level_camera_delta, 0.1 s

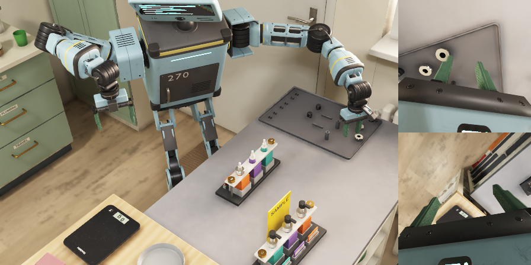R -363 1037 1359, 0 100 0, 95 0 30, 110. L 561 1290 1545, 0 100 1, -95 0 -32, 46. Base. Camera 1362, -4 63 78, 100 6 0

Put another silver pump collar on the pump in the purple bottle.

R500500500 L529510522500475500500 B500500500
